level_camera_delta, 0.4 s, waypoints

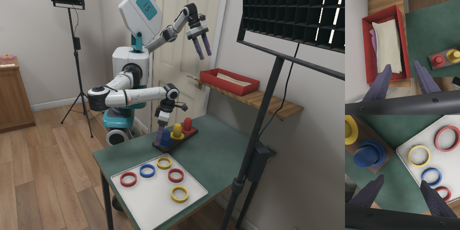R -26 584 825, -17 98 2, -8 0 -100, 90. L 215 233 1188, 46 88 -14, -73 28 -63, 55. Base. Camera 723, 4 48 88, 100 -8 0

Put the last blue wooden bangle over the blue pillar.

R462557396500523500500 L500500500 B500500500
